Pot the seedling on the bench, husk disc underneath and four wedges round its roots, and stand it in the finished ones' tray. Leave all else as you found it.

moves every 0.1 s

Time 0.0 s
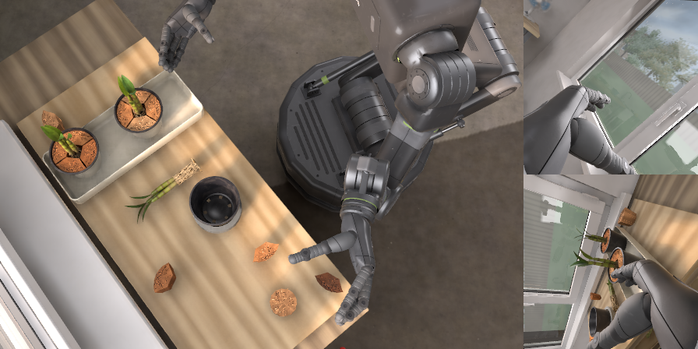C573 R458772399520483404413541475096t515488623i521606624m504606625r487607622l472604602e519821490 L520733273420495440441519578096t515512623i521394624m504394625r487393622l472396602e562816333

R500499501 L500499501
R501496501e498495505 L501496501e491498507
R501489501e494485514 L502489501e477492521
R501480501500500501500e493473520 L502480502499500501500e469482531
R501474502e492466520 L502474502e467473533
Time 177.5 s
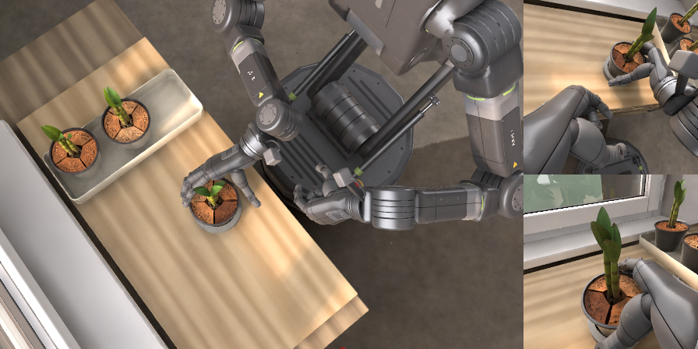C573 R476792320491574433401489501096t516473614i521618617m504618618r488619614l472609599e484779426 L522776329478561576569454556026t515482624i515424626m507457574r490459567l479461559e616775324

Ri500499500m500495503r500495504l500492505
Rt500501501i500501499m500496503r500494504l500494504
Rm500496503r500494504l500498502
Rt500502502m500496503r500493503l500499501
Rt500504503m500495503r500493503l500497502
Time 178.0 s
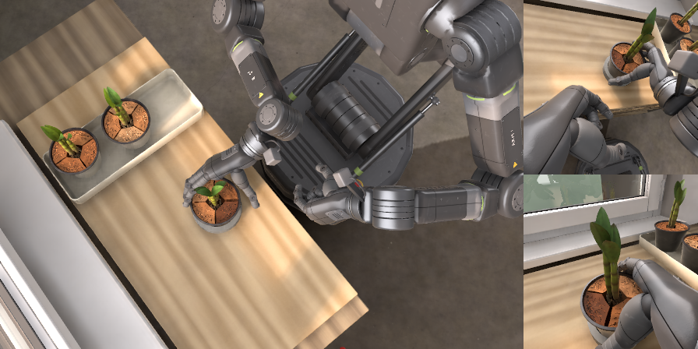C573 R476792320491574433401489501096t515475616i521618616m504613622r488610620l472601604e484779426 L522776329478561576569454556026t515482624i515424626m507457574r490459567l479461559e616775324

Rt500505503i500501500m500500499r500494502l500496502
Rt500506503m500501499r500496501
Rr500501500l500495502
Rt500506503l500495502
Rt500505503l500499500
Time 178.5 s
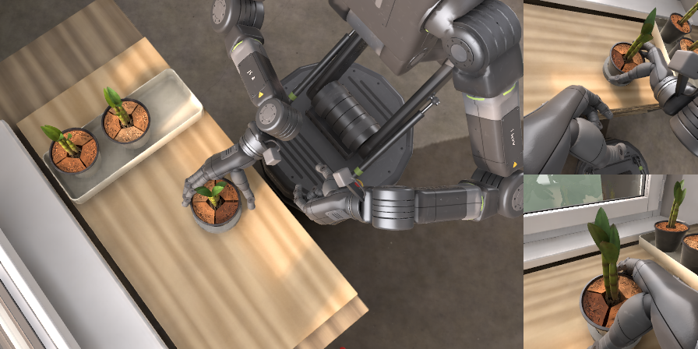C573 R476792320491574433401489501096t515484621i521619616m504613622r488608621l472593608e484779426 L522776329478561576569454556026t515482624i515424626m507457574r490459567l479461559e616775324

Rt500505503l500502499
Rt500505502
Rt500506502
hold
hold
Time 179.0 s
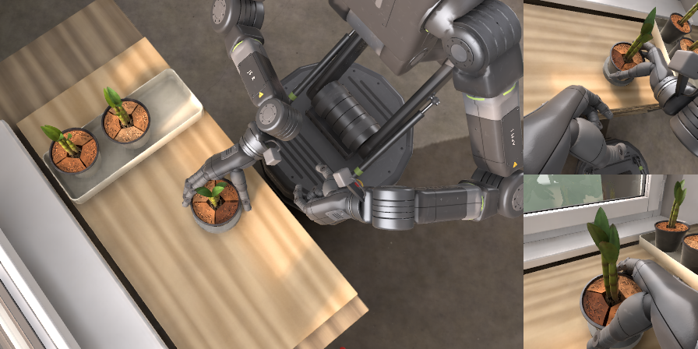C573 R476792320491574433401489501096t515492624i521619616m504613622r488608621l473594607e484779426 L522776329478561576569454556026t515482624i515424626m507457574r490459567l479461559e616775324

Rt500503501
Rt500505500
hold
Rt499504500
Rt499504500
Rt500505500
Rt500504500
Rt500504500
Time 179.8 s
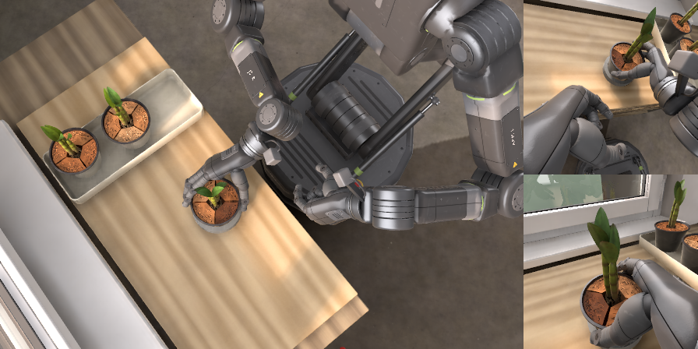C573 R476792320491574433401489501096t515502625i521619616m504613622r488608621l472594607e484779426 L522776329478561576569454556026t515482624i515424626m507457574r490459567l479461559e616775324

Rt500504500
Rt500501500i500498501m500499500r500502499l500505498
Rt500507500i500495502m500497500l499513493
Rt500513500i499492503m500496501
Rt500517500i499492503m500495501
Rt500515500m500494502r500499500
